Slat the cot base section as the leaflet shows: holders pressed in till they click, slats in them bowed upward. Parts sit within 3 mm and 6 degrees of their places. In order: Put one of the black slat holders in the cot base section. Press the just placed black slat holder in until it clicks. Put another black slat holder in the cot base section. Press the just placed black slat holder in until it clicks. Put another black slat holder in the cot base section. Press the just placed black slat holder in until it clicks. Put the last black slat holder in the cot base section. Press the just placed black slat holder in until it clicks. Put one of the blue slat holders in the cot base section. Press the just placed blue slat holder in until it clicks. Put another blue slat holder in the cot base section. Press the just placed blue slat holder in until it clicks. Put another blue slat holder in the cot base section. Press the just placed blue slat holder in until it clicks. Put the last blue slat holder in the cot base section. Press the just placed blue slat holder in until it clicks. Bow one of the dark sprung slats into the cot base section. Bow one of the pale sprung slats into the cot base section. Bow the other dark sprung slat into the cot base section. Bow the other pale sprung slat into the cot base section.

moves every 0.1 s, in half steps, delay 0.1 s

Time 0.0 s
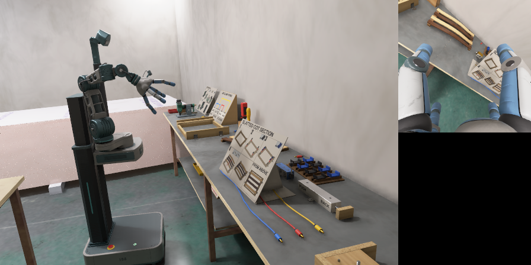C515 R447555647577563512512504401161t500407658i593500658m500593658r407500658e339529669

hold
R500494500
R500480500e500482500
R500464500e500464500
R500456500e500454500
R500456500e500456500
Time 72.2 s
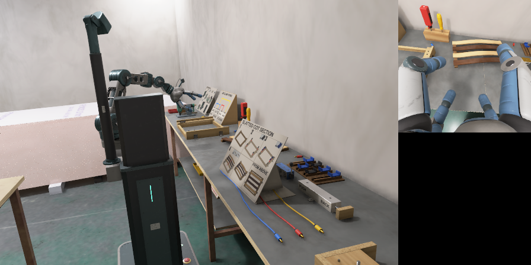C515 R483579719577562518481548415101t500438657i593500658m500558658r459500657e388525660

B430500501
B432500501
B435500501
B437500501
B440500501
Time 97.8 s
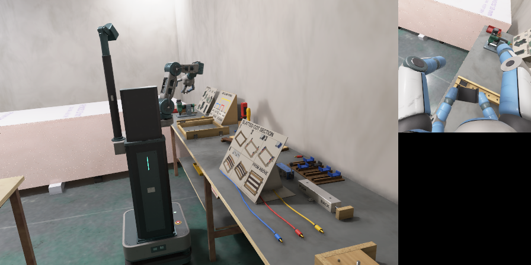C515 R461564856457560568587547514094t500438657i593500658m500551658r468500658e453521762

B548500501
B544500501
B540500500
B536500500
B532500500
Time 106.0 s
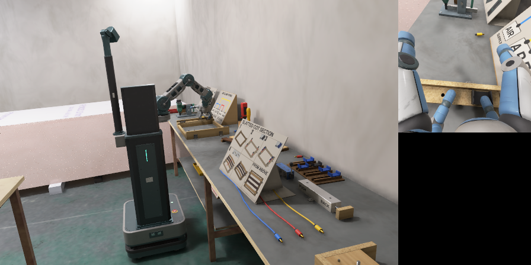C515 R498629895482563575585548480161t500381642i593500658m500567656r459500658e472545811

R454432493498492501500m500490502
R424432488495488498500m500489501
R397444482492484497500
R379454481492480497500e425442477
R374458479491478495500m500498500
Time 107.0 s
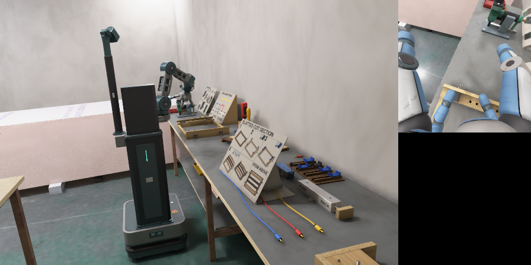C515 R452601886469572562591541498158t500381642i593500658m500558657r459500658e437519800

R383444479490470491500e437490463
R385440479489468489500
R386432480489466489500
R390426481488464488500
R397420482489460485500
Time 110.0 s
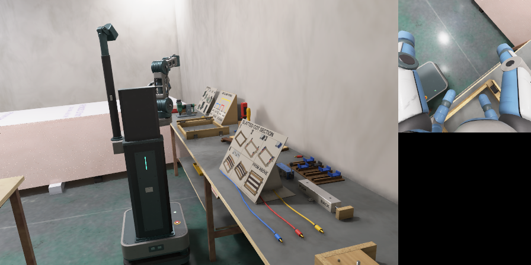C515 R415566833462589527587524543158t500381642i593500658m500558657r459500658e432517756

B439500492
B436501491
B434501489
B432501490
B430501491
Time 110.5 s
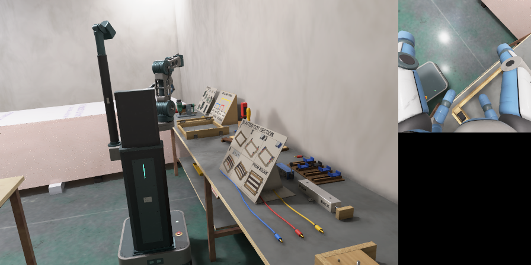C515 R425566798463589529589524540158t500381642i593500658m500558657r459500658e439517721

B429501489
B428501489
B427501490
B426501489
B425501489
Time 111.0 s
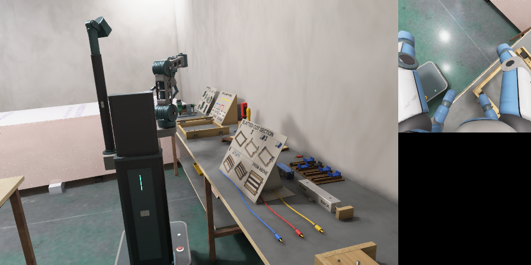C515 R435566759465589530590524536158t500381642i593500658m500558657r459500658e446517680

B425501489
B426501489
B426501489
B427501490
B428501490
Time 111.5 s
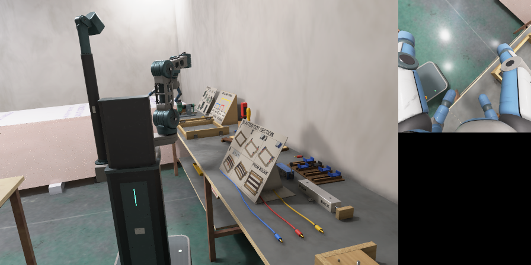C515 R444566716466589532592524532158t500381642i593500658m500558657r459500658e451517638

B430501489
B431501490
B433500490
B435500491
B438501489
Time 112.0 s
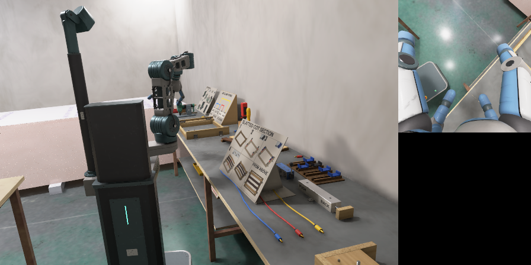C515 R450566676467588533593524529158t500381642i593500658m500558657r459500658e454517598

B440501489
B443500492
B446500494
R500500503 B450500492
B453500491
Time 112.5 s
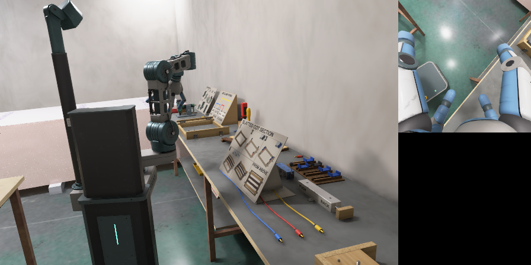C515 R454566643468589534594524526158t500381642i593500658m500558657r459500658e455517564

B457500492
B461500493
B465500494
B469500495
B473500496
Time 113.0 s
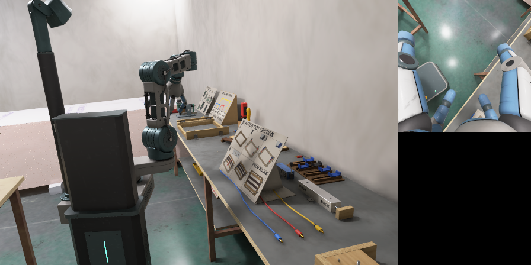C515 R457566619469588535594524523158t500381642i593500658m500558657r459500658e456517540

B477500496
B482500497
B487500497
B491500498
hold
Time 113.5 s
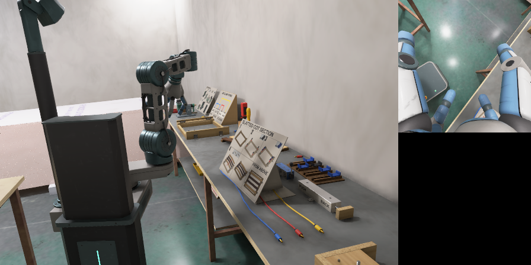C515 R457566607470588535595524522158t500381642i593500658m500558657r459500658e456517528

hold
hold
B500500499
B502500495
B505500487
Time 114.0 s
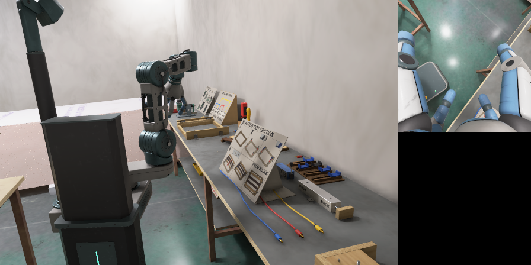C515 R458566606470589535595524521158t500381642i593500658m500558657r459500658e456517527

B508500479
B510500470
R502500499 B513500463
B516499456
B518499450
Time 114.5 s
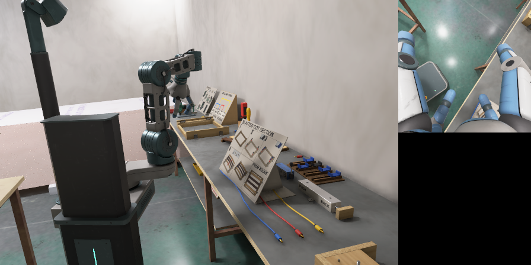C515 R467566606473589538596524513158t500381642i593500658m500558657r459500658e458517528

B521499444
B523499439
R502500501 B525498433
B526498428
B527498425
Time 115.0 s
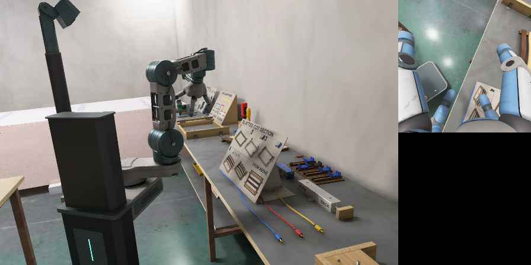C515 R491566603482589543597524492158t500381642i593500658m500558657r459500658e465517529

B528498423
B530498420
B530497419
B530497418
B530497419
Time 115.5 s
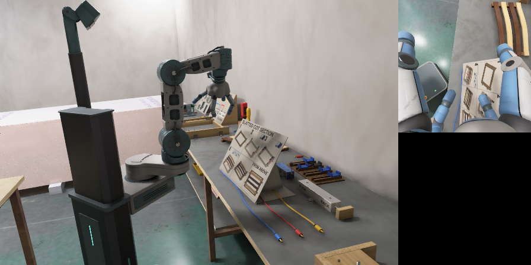C515 R521566590496589546590524463158t500381642i593500658m500558657r459500658e474517527

B530498421
B530498422
B529498423
R500500498 B527498425
B525498430
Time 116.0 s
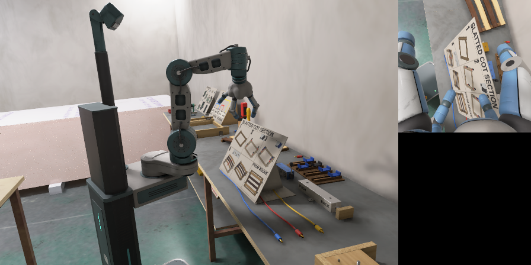C515 R546566569510589545575524438158t500381642i593500658m500558657r459500658e483517523

B524498435
B522498441
R500500502 B520498447
B518499453
B515499460
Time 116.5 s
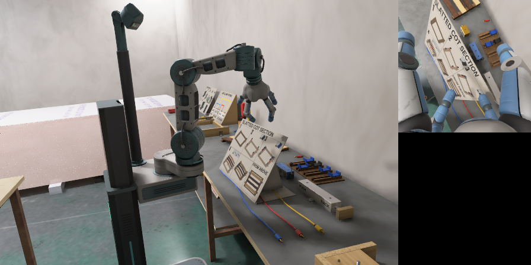C515 R561566547521589542557524422158t500381642i593500658m500558657r459500658e488517518

B513499466
B510499472
B507499480
B504499489
R499500503
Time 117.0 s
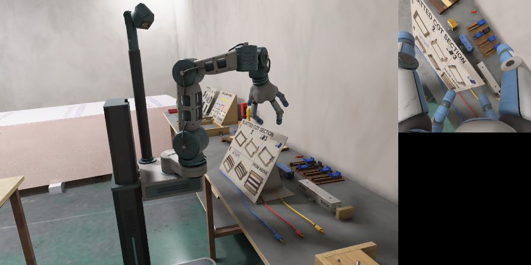C515 R567566536525589539548524415158t500381642i593500658m500558657r459500658e491517516

hold
hold
hold
R526494515499498498500e517502495 B500500500
R554490536498496494500e538502497
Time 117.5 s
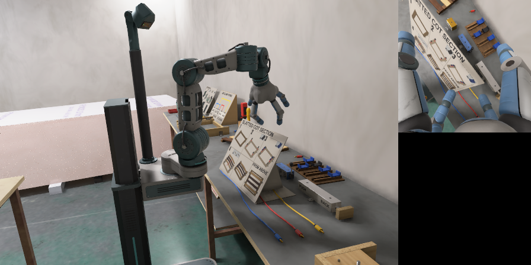C515 R567566536526589539547524415158t500381642i593500658m500558657r459500658e491517516

R583488558495494493500e562504509
R598488574492492492500
R605492586491490493500
R605500590487488495500
R601514592483484496500
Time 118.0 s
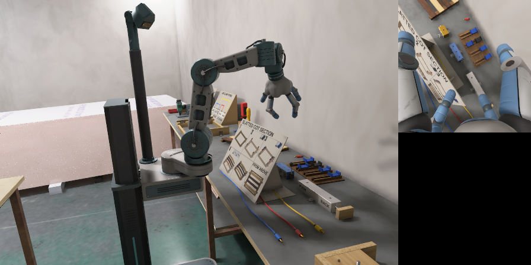C515 R587564551527589536554517417158t500381642i593500658m500558657r459500658e509518519

R597528592478480499500
R593550587475476502500
R585568579473474507500
R574582569473472509500
R567588561478472509500
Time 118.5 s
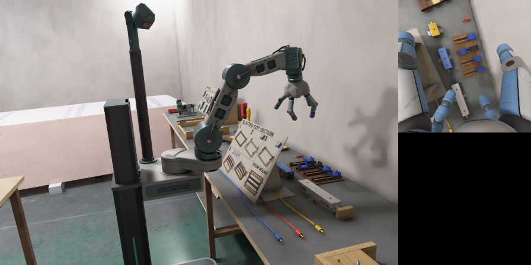C515 R611575573519596523569504428158t500381642i593500658m500558657r459500658e538526537

R556590555484472509500
R550590553489474509500
R545590555494478507500
R542590558498480505500e560574549
R540590559501480502500
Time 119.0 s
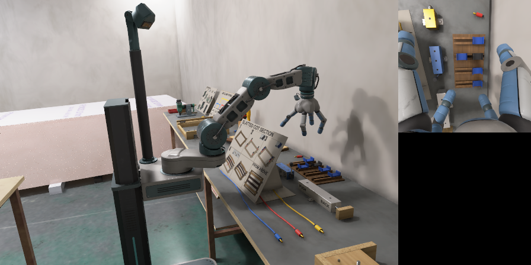C515 R624599588505599513584503446158t500381642i593500658m500558657r459500658e559541553

R537590563502482499500
R532590556504486498500
R530588546506488498500
R525576529
R517560515
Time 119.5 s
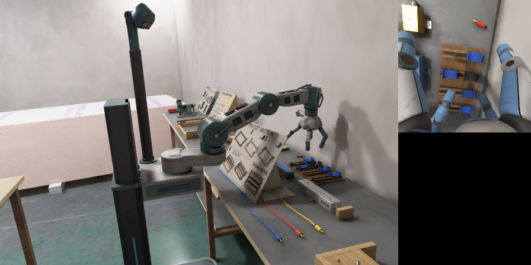C515 R632623603501599516591505459158t500381642i593500658m500558657r459500658e569560564

R510542502
R507528501e505538496
R504514500
hold
R500500500
